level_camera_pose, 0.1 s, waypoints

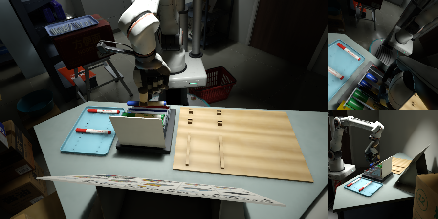R -95 485 540, -5 92 -40, 12 40 91, 2, tips 24 49 155, 26 81 156, 9 64 91, -14 60 81, -31 58 74. Base. Camera 593, -5 69 72, 100 7 0
R476621385495592460512540591002t500500500i500500500m500500500r500500500l500500500 B500500500

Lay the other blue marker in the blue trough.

R476626383492591461515540590000t501503499i501496498m500499501r500499500
